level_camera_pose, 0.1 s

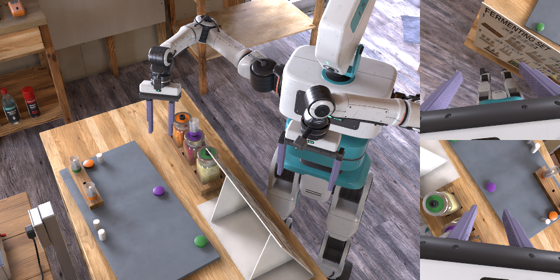R -177 1151 1255, -5 95 -31, -98 1 18, 58. L 246 1000 901, 0 100 0, -91 0 41, 128. Base. Camera 1374, -1 69 72, 100 1 0
R456788564495595469402501518058 L562750475500600500409500541128 B500500500

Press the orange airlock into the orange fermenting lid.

R445792558492595471404500526058
